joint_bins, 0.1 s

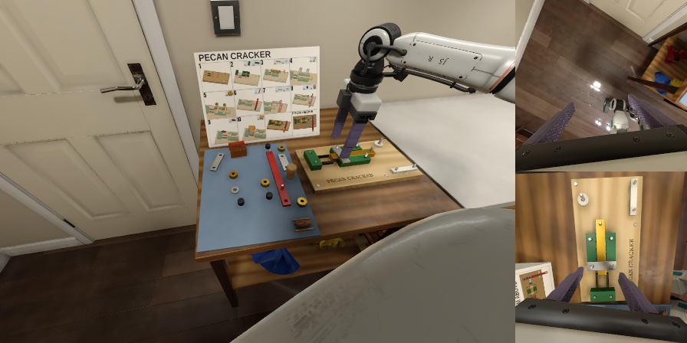R joints 119 78 -116 94 -84 92 -46, 420 -484 82, 0 0 -100, -87 49 0, 84. L joints 146 73 -123 117 113 -102 62, 346 349 190, 1 0 -100, 33 -94 0, 128. Torso joints 319. Base. Head -29 46. Camera 140 -40 440, 61 -34 -72, -49 -87 0

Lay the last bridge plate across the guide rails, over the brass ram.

126 121 129 128 131 126 164 87 128 128 128 128 128 128 128 255 128 128 128 128 128 128
